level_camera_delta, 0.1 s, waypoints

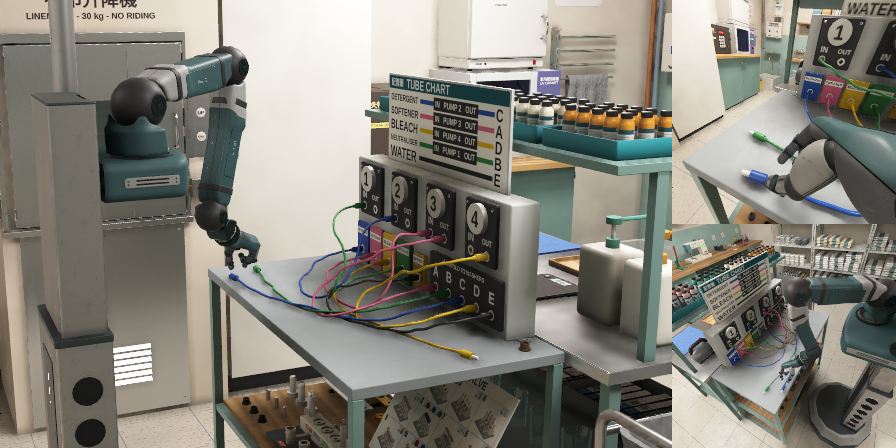R -252 656 2417, -24 83 49, 90 0 44, 11, tips 15 28 125, 15 65 125, 6 43 74. Camera 707, 0 22 98, 100 0 0

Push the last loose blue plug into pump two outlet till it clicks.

R491531516500496500501t500500500i500501500m500500500
